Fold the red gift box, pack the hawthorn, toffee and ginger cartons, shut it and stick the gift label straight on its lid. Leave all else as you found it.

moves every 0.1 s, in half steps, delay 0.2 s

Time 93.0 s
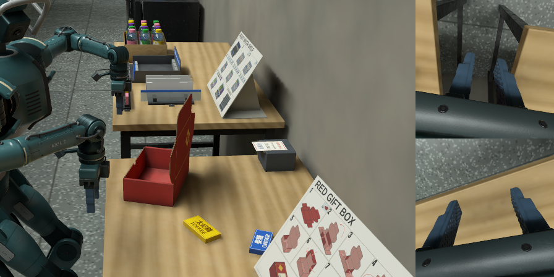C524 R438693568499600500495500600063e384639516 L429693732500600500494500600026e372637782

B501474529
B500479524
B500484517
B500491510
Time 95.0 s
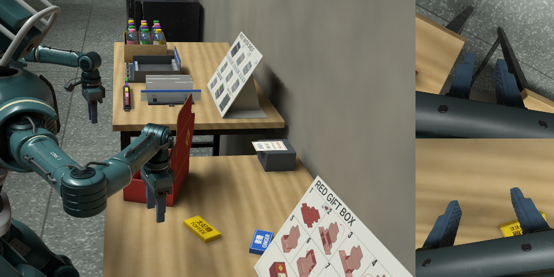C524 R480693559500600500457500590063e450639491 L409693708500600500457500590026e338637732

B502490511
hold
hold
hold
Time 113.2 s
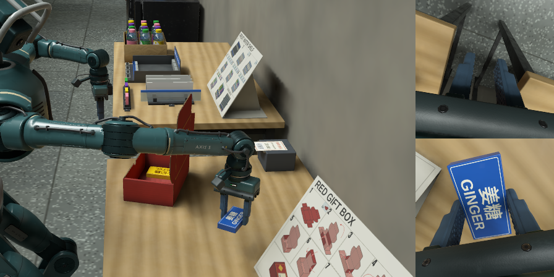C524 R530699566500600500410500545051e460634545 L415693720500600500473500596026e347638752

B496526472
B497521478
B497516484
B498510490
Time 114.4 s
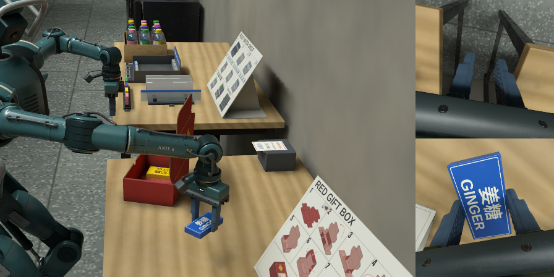C524 R511699558500600500420500560051e438634549 L425693729500600500490500600026e363638773

B500536458
B499536459
B499535460
B499534462
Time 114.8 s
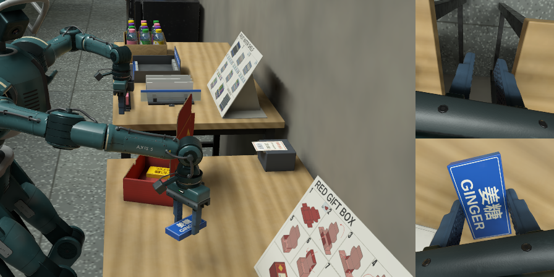C524 R499699554500600500427500568051e426634554 L433693734500600500502500600026e376638785

B500531465
B500526470
B500520476
B499514483
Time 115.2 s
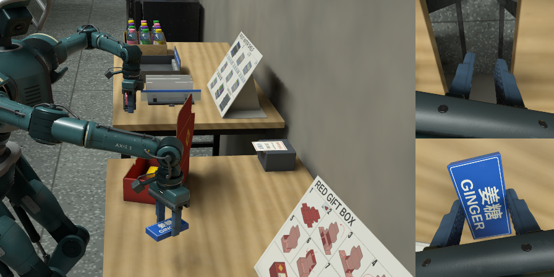C524 R487699552500600500435500576051e415634560 L442693739500600500512500599026e391638795

B499508490
hold
hold
hold
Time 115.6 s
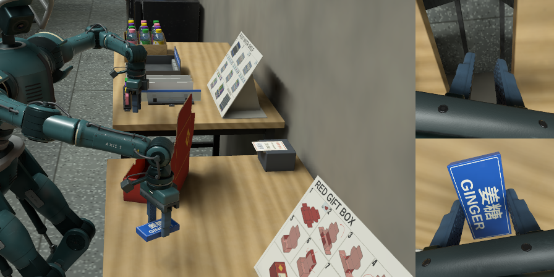C524 R482699551500600500438500579051e409634563 L445693740500600500517500599026e398638799

hold
hold
R488498539500510500500
R474498580500520500500
R464496611499526498500
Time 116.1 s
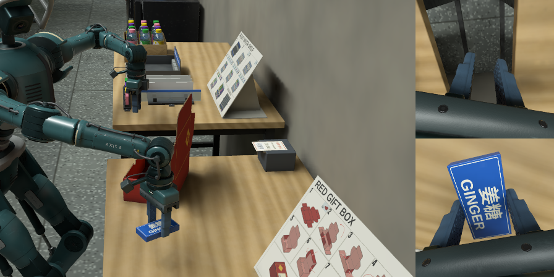C524 R483699551500600500438500579051e409634563 L445693739500600500517500599026e398638799

R461496623500528500500e480470487
R457496630502530499500e491466498
R458496634502532499500
R458496634502532499500
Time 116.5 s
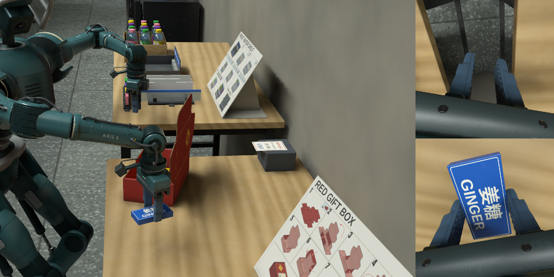C524 R476698571500600499452501588051e404629558 L445693739500600500517500599026e398638799

R458496634502532501500e520478526
R458496634502532499500e527476536
R458496634502532499500e531474545
R457496632502532499500
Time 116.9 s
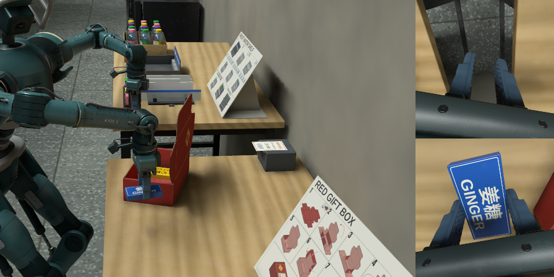C524 R467698599500600499473501596051e405623561 L445693739500600500517500599026e398638799

R457496630502532499500
R459496630500530500500
R460496627500530500500e538480577
R464498611502526501500e533484574
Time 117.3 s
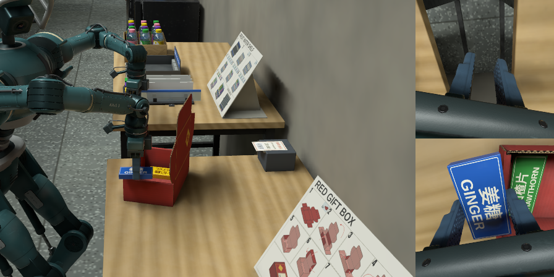C524 R458697626500600500496500600051e413619572 L445693739500600500517500599026e398638799

R472498587502522499500
R484500548
R494500516
hold
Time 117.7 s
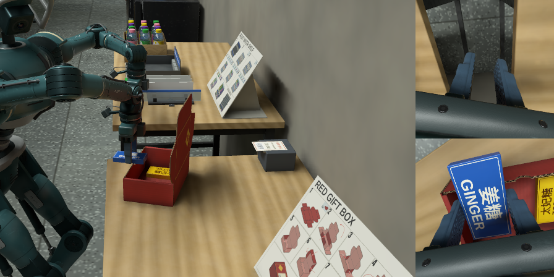C524 R451697649500600500515500599051e420616587 L445693739500600500517500599026e398637799

hold
R500500500
hold
R516500504
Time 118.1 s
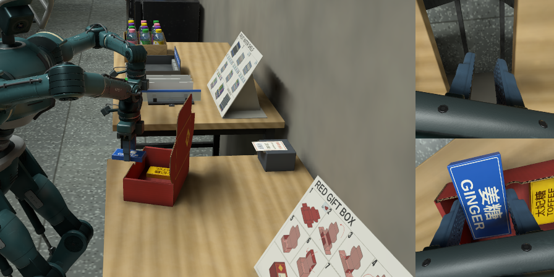C524 R450697651500600500516500599051e420616588 L445693739500600500517500599026e398637799

R542502511
R564504520
R572506522
R572508522
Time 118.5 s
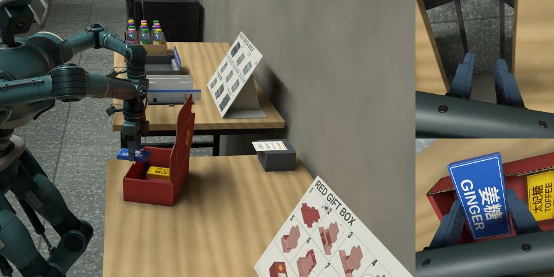C524 R456697653500600500516500599051e421617590 L445693739500600500517500599026e398637799

R572512520e519528553
R559526517
R539546512
R520566505
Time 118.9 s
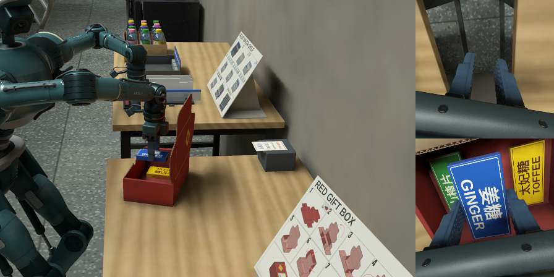C524 R471699657500600500516500599051e425623599 L445693739500600500517500599026e398637799

R509574502
R500574500500500500500e506538515
R498568501
R498556501
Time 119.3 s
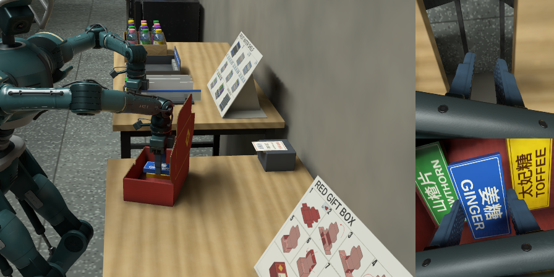C524 R475713658500600500516500599051e428632605 L445693739500600500517500599026e398638799

R500542500
R500526500
hold
hold
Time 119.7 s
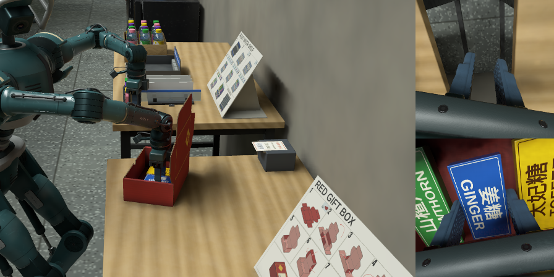C524 R474724658500600500516500599051e428639607 L445693739500600500517500599026e398638799

R500502500500500500510 L531494483500524500510
R500496500500500500506 L561488467500550500500
R498462499 L585484454500568500500
R491420498 L594484449500576500500
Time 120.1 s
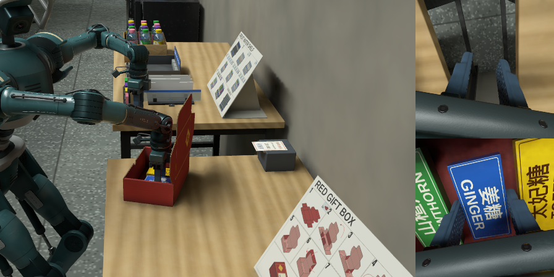C524 R474724658500600500516500599051e428640607 L449692737500600500528500596035e400637798

R484388496499496498500e490424472 L597480446499580498500e588480436
R475382484500488500500e486420462 L599480446499582498500
R476392451501468502500e477430438 L602480447501582498500
R479414417499446502500 L601482445501580498500
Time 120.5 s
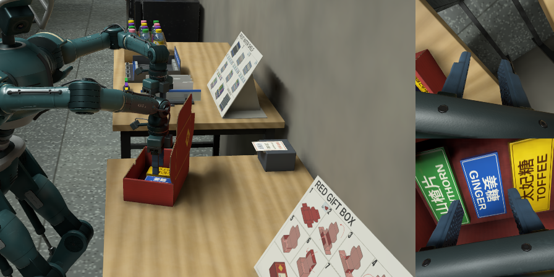C524 R472707658501600500514500599057e427631603 L468689727499600500573501568036e419634787

R485438392499430502500 L601480445499580496500
R489456383501424502479 L598480448499578498500
R492464380501422502500e454492407 L583484456499568498500
R494466381499422502500e451492418 L567488463499554498500
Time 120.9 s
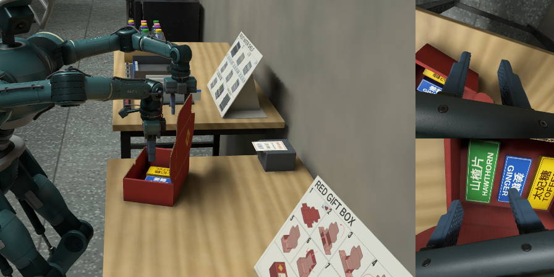C524 R468691640500600500475500597057e421620587 L489685715499600500599501516036e433632770

R500468388498422501500e457498433 L538494481499532498500
R515474394498422501500e465508447 L515498494501512498500
R541480406499422502500e485514475
R562486423499424502500e507514504
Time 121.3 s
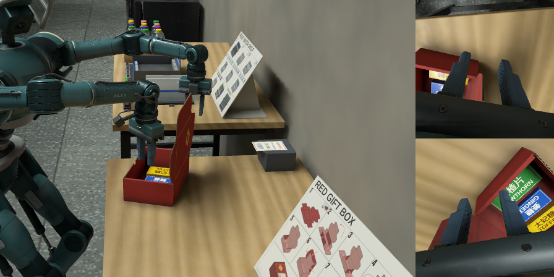C524 R467684619500600500432500573036e411619570 L500683709499600500599501484036e441631756

R570492444501434502500
R564496462500450500500 L501500502
R540500479500470500500
hold
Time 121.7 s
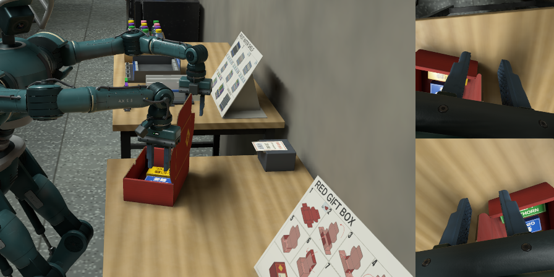C524 R479681601499600501403499525036e411622568 L500683709500600500599500484036e441631756

R502502501
hold
hold
hold
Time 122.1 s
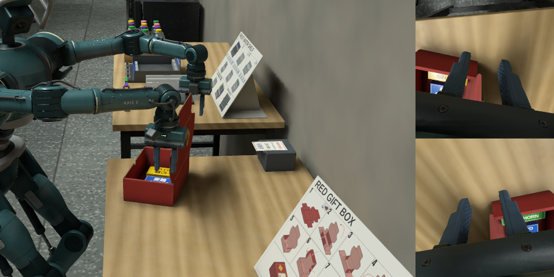C524 R483681600499600501401499516036e414624571 L500683709500600500599500484036e441631756

R510500520498500501500 L501500481499500502500
R516500541499500502500 L500500463499500504500
R517500555 L498502449
R511500555500500500488 L494500448500500500488
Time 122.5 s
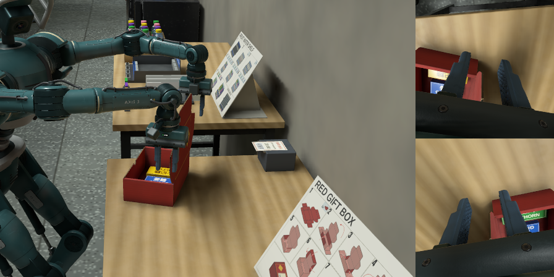C524 R484681602499600500401499516036e414624572 L500683706499600500599501484036e442631755

R506500546500500500500 L494498454e507492473
R505500534500500500480e511494524 L495500466500500500480
R505500519 L499500480
R503498510 L497500490
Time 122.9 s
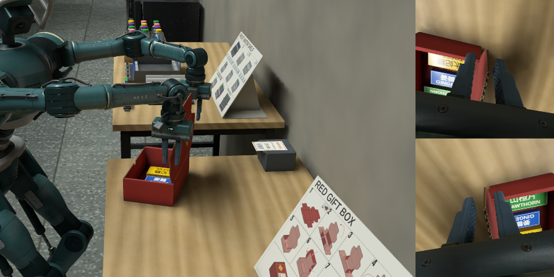C524 R486681612498600500401498516020e419624580 L499683697498600500599502484019e444631748

hold
hold
R500500500500500500488 L500500500500500500488
hold
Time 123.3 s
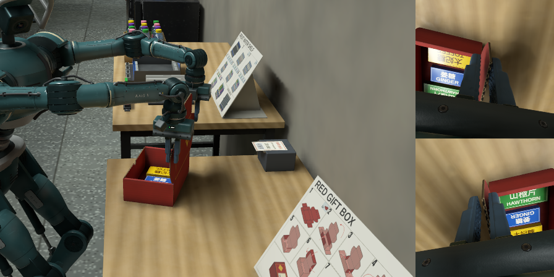C524 R487681614498600500401498516012e420624582 L499683695498600500599502484012e444630746

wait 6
L499500498
hold
hold
R494500502500516500500 L493500498500486500500
R486500504501534502500 L485500500501468502500
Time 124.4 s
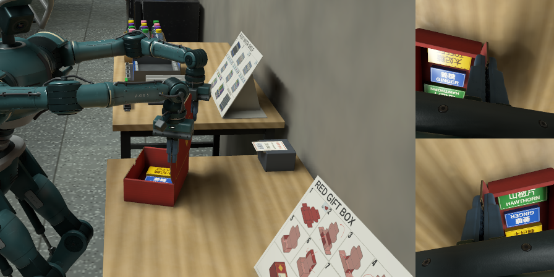C524 R486681614498600500401498516002e420623582 L499683695498600500599502484002e444630746

R481500507499552502500 L479500498503448503500
R478500512499566504500 L474498495504434505500
R474498520499576502500e495484497 L468498488504424505500
R471498524496582501500e493478498 L467498484503420503500
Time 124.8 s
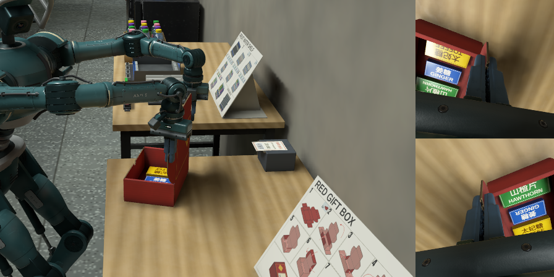C524 R484681615497600500407497537002e419623581 L496683695497600500600503505002e444630747

R473500530498584499500e493478498 L465500478502418501500
R477500535496582495500 L464500475502416499500
R478502539497582490500 L465502470500416494500e496488507
R478506541498580486500 L465504470497418490500e494484510
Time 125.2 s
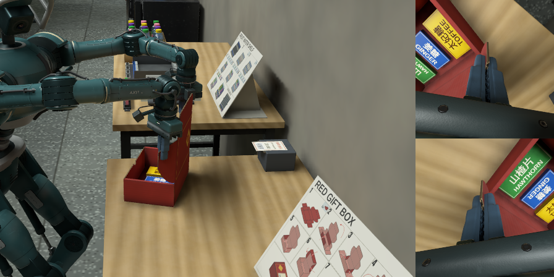C524 R478681619496600500441497581002e418619580 L490682692497600500582503557002e443630750

R480508541499576480500 L467508470494424487500
R480512539499568475500 L467512472493432481500
R477518531499550465500e483468492 L468518480489450474500
R473524524497530457500e479462491 L466526489488468464500
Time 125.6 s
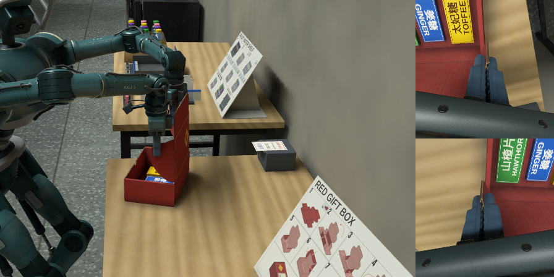C524 R474682627504600499495501600002e416615579 L483683687506600499537499593002e442627753

R467534515494514448500 L462536498487484454500
R463544510490502441500 L461546502490494447500
R465548508488496441500 L464552506493502444500
R471550506487496445500e524528518 L471552506493504446500
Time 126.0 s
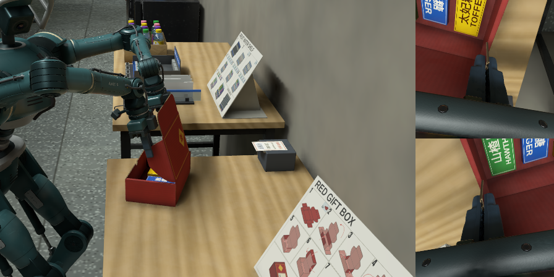C524 R468687631532595495522498598002e411609576 L476688684533594495511501599002e439628760

R479544508489498453500e535558513 L478546504494504456500
R486534508492498463500 L485536500495502466500
R493518506497498480500 L491520498497500482500
R497506505498498492500 L495508497500502494500
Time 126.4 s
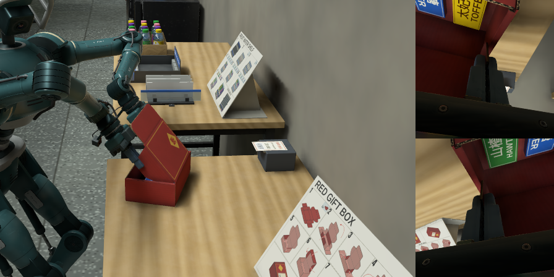C524 R462697632566574489520498598002e414613578 L470698685566574489513503599002e438636764

R501500504 L497502497
hold
L497502497502502501514
hold
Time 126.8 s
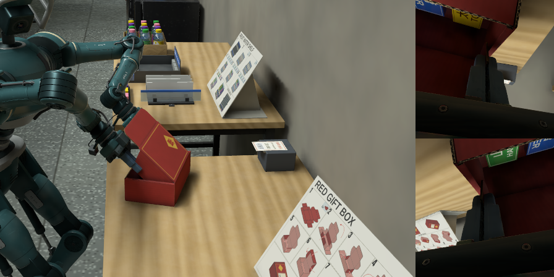C524 R461699632572568488519497598002e417618579 L469700686573568488514503599002e438639764

hold
L502500501500500500500
L497496503
L474480511501504502500
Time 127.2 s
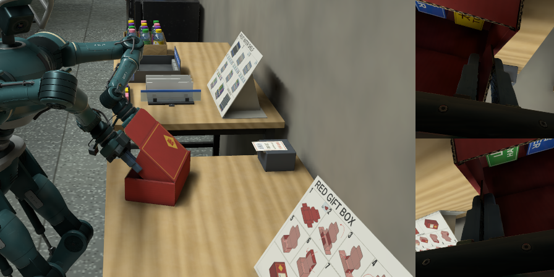C524 R461699633572568488519497598002e417618579 L469701685572568488514503599016e438639763

L452462521504512505500
L457456541509532516500e443450580
L480458557515552525500
L497456549516562529500
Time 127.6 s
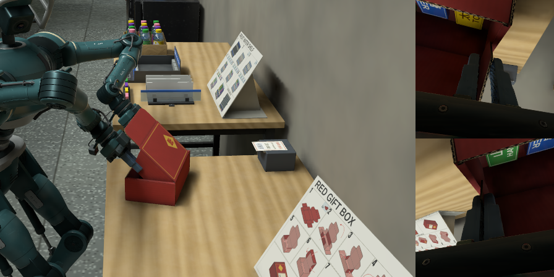C524 R461699633572568489518497598002e417617579 L464697687571569486518502598016e436637767

L509454525518566526500e434450555
L516450506519566524484
L526452497523568523500
L533456491527572524500
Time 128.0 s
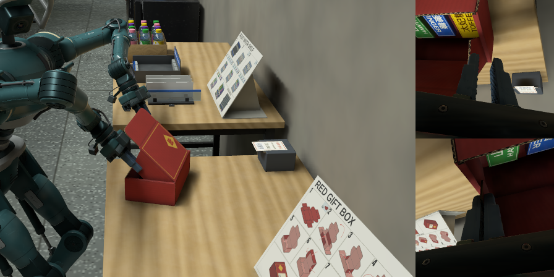C524 R461699633572568488518498598002e417618579 L462688697548583471555498583016e420626785

L547466483532576520500
L565480472540582516500
L583496461545584513500
L594508451544580511500e583492342
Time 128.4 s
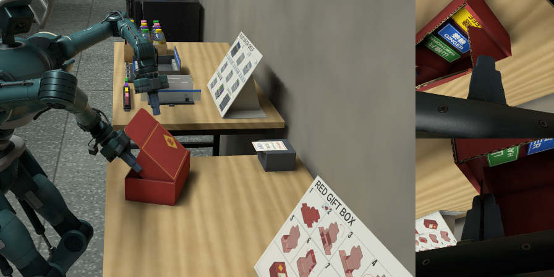C524 R461699633572568488518498598002e417618579 L469679695518594471589496545000e425619778

L588526436535564507500e568508338
L575548417521538502500e550530349
L561568406510516499500e535546362
L552578403
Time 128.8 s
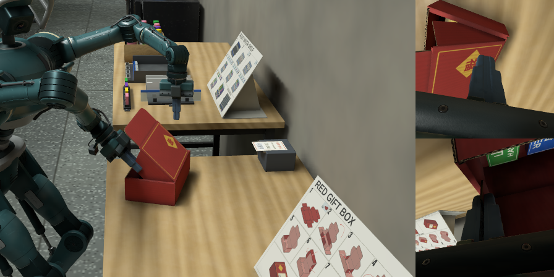C524 R461699633572568488518498598002e417618579 L487680685500600495600499491000e441617747

L542592418
L528612443501500498500
L514620469
L503616489
